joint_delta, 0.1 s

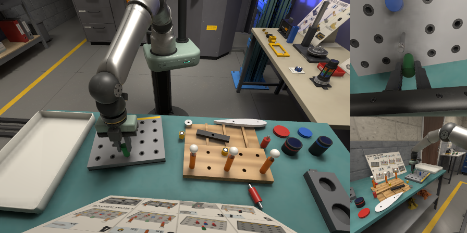R joints 14 59 -21 60 22 59 -21, 677 -284 69, 9 -2 -100, 25 97 0, 21. Torso joints 504. Base. Camera 1044 -209 538, -69 19 -70, 27 96 -1

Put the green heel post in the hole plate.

R500503501502501495499480 B500500500
